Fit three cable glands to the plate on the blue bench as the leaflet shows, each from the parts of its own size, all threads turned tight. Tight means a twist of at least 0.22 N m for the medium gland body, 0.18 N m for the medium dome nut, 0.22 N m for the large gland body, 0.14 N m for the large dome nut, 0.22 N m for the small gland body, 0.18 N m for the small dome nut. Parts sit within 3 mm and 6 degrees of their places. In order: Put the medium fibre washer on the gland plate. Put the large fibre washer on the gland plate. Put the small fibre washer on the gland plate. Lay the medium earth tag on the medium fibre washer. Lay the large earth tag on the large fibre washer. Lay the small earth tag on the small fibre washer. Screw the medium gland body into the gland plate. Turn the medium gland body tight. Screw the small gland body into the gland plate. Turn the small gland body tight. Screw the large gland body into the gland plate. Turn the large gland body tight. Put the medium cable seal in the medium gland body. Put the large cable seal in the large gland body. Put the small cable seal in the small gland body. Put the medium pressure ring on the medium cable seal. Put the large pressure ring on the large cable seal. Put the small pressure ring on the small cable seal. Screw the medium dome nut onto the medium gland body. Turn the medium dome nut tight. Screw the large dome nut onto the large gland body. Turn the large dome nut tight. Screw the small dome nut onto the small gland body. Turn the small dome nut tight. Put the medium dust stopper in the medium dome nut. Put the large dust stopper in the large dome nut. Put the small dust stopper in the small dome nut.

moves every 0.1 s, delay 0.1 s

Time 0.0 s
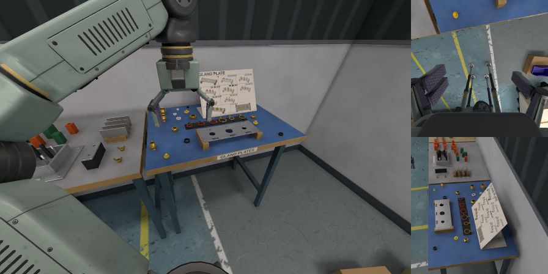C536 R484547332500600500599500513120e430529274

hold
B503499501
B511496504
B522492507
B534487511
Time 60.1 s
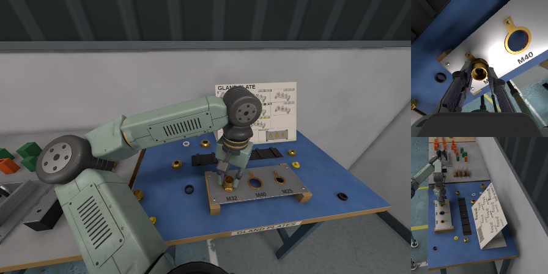C536 R518592319500600500575500434030e432556303

R500500501500534500500e500500500
hold
R500500501500502500500
hold
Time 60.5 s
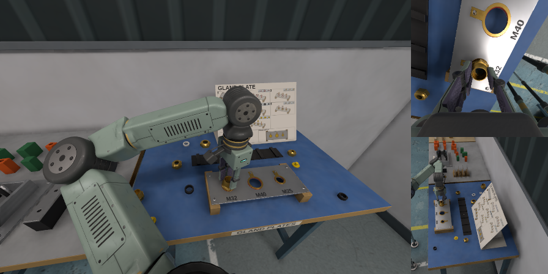C536 R517591319500600500543500410030e432556303

R500500500500499500510
R500500500500494500507
R500500500500487500500
R500500500500478500500
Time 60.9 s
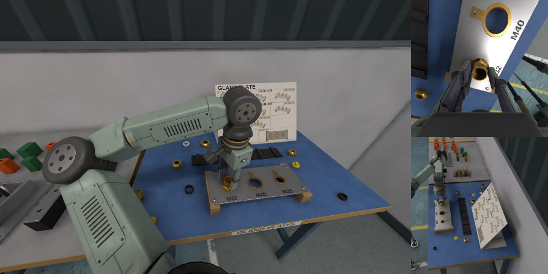C536 R517591319500600500548500412037e432555302

R500500500500469500500
R500500500500457500500e498473481
R500500500500448500500
R500499500500443500500e499484488
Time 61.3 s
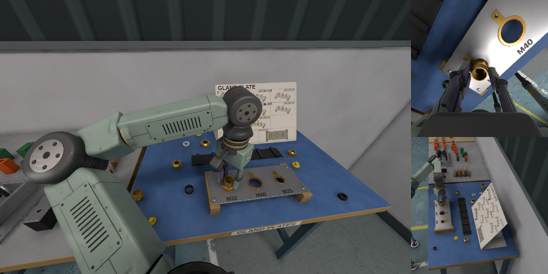C536 R518591319500600500584500446037e432545296

R500499500500443499500e499499498
R500500501500442499500e499504502
R500500500500443500500e500501501
R500500499500442500500e501498499
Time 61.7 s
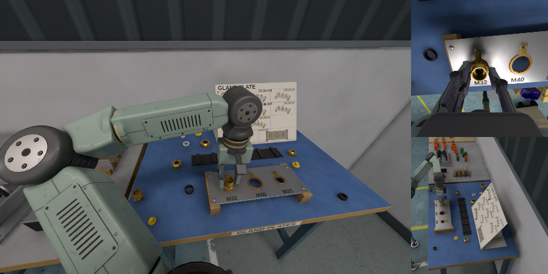C536 R517591319500600500597500526037e431545295

R500500500500443500500e500500500
R500500500500443500500e500502502
R500500500500443500500e500503503
R500500500500443500500e500501501
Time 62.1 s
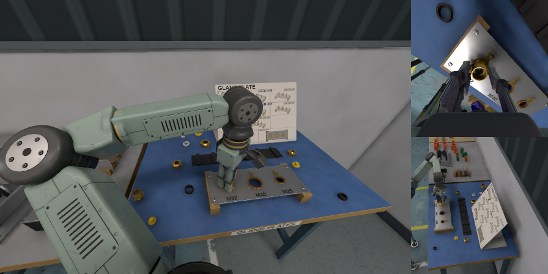C536 R518591319500600500547500588037e432545296

R500500500500443500500e500498498
R500500500500442500500e500496497
R500500500500442500500e500498499
R500500500500442500500e500499500
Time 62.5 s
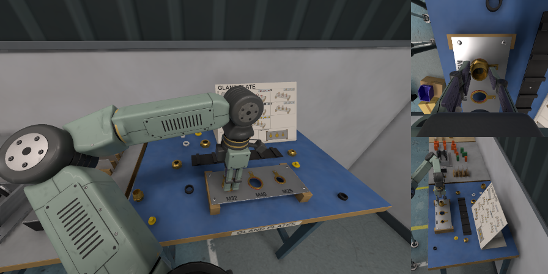C536 R517591319499600500467500594037e432544295

R500500500500443500500e500504503
R500500500500443500500e499502501
R500500500500442499500e499500499
R500500500500442500500e499499499
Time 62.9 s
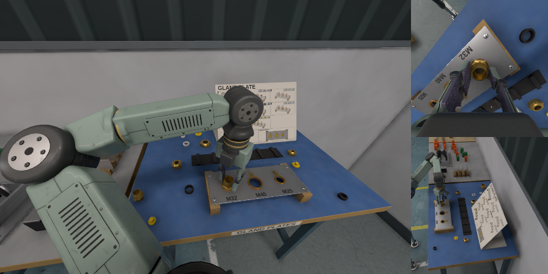C536 R517591319500600500408500540037e432544295

R500500500500442500500e500501500
R500500500500443500500e500498498
R500500500500443500500e500500500
R500500500500443500500e500501501
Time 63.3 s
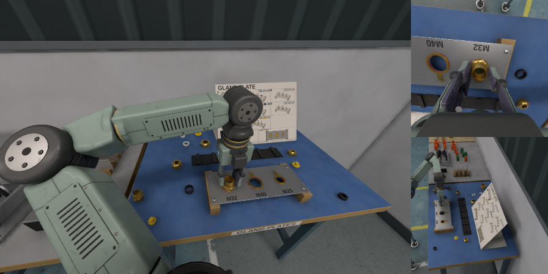C536 R517591319500600500409500459037e431544295

R500500500500443500500e500503502
R500500500500443500500e500491493
R500500500500446500500
R500500500500466500500
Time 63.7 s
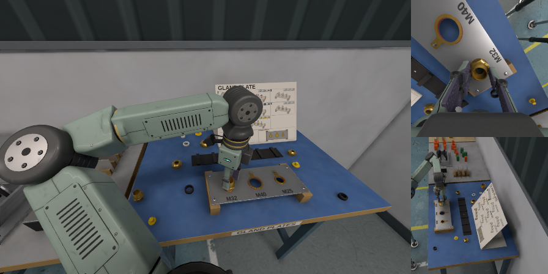C536 R518591319500600500468500405037e432540292

hold
hold
R500500500500500500500
hold
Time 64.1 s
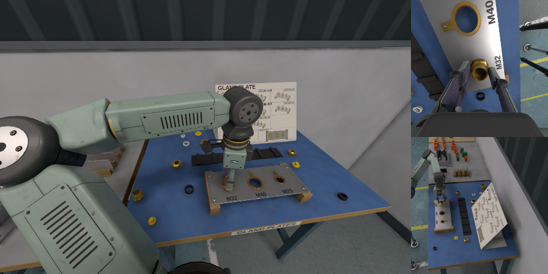C536 R518591319500600500488500401037e432538290

hold
R500500500500506500486
R500500500500513500500e498511508
R500500500500522500500
R500500500500531500500
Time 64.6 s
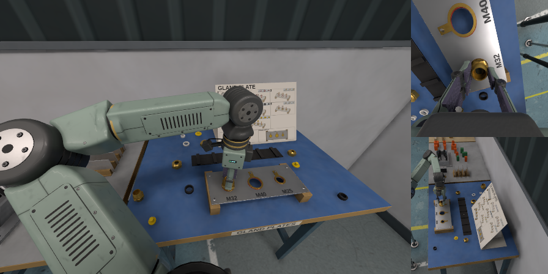C536 R518591319500600500471500404030e432541293

R500500501500543500500
R500500501500551500500e501533524
R500500501500556500500e501527519
R500500501500558500490e502514510
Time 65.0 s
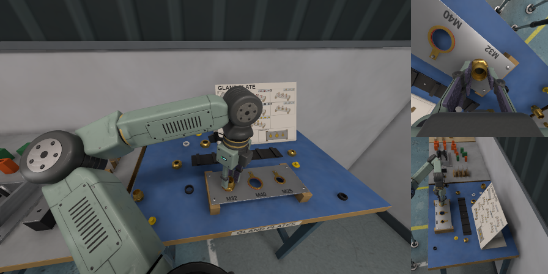C536 R517591319500600500416500445030e432552301

R500500501500557500500e501504503
R500500501500556500500e500499500
R500500501500557500500e500498499
R500500500500558500500e500500500
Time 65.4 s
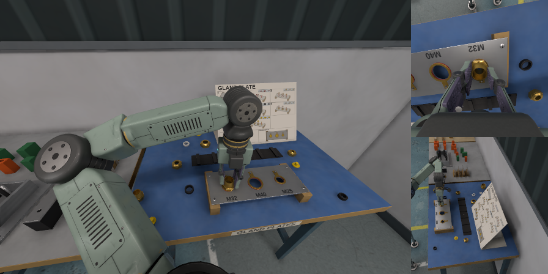C536 R517592319500600500403500524030e432553302

R500500500500557500500e500502501
R500500500500558500500e500498499
R500500500500556500500e499498498
R500500500500558500500e500500500
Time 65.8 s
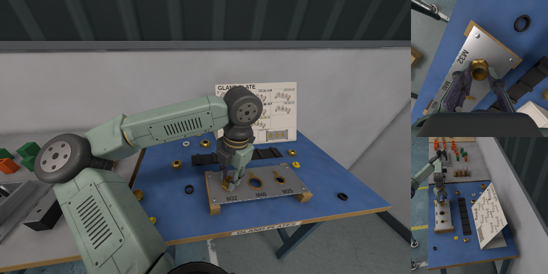C536 R517591319499600500451500587030e432553301

R500500500500558500500e500503502
R500500500500557500500e499500500
R500500500500558500500e499498498
R500500500500558500500e499500499
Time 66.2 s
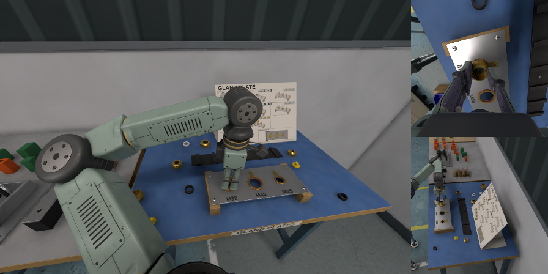C536 R517592319500600500531500595030e432553302

R500500500500556500500e500503501
R500500500500556500500e499501500
R500500500500558500500e499499499
R500500500500557500500e499501500
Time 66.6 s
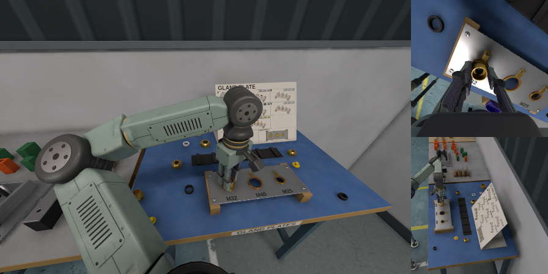C536 R518592319500600500591500542030e432554302

R500500500500557500500e500502501
R500500500500558500500e499500499
R500500500500557500500e499499499
R500500500500558500500e500505503
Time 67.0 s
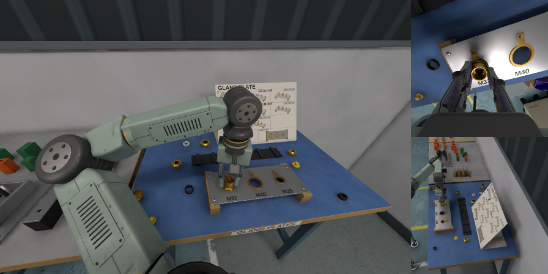C536 R518592319500600500593500463030e432554302

R500500500500558500500e500505503
R500500500500554500500e501510506
R500500500500534500500
R500500501500514500500
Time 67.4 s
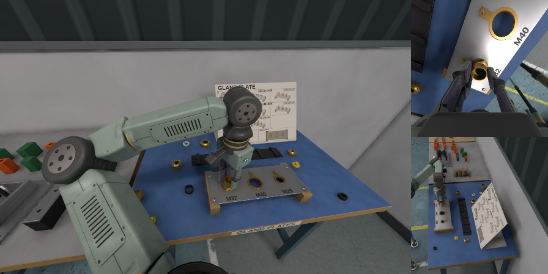C536 R518592319500600500547500412030e432557304

hold
hold
R500500500500494500510
R500500500500487500507
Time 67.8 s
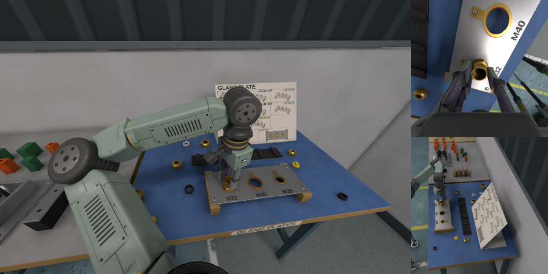C536 R518592319500600500547500412030e433557304

R500500500500478500500
R500500500500469500500e497479486
R500500500500457500500
R500500500500449500500
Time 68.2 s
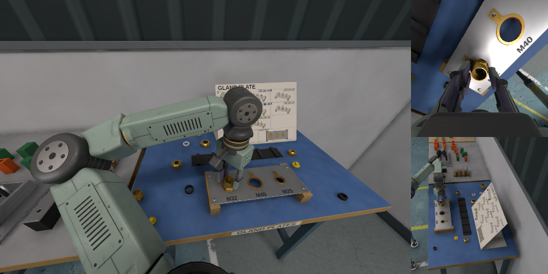C536 R518592319500600500580500440037e432549299

R500500500500444499500e499483487
R500500500500444499500e499497496
R500500500500443499500e499502500
R500500500500444500500e500499499
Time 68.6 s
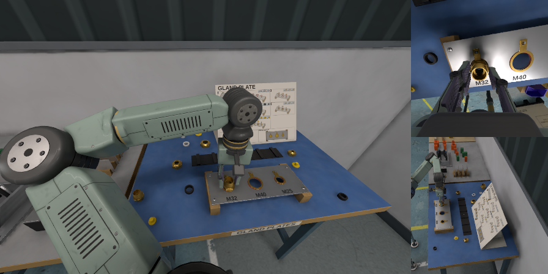C536 R518592319500600500599500517037e431545295

R500500500500442500500e501497498
R500500500500442500500e501499500
R500500500500443500500e500500501
R500500500500444500500e500498499
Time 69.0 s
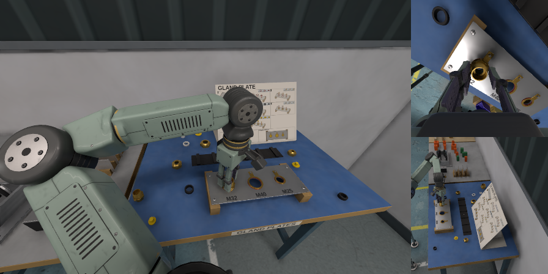C536 R518592319500600500554500584037e431544295

R500500500500443500500e500501501
R500500500500443500500e500502502
R500500500500444500500e500503502
R500500500500443500500e500501501
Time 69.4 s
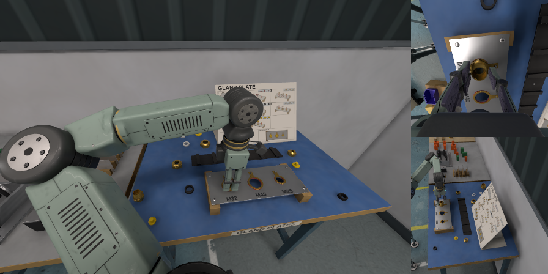C536 R518592319499600500476500597037e432545296

R500500500500443500500e500499499
R500500500500444500500e500497498
R500500500500443500500e499499499
R500500500500443500500e499500500
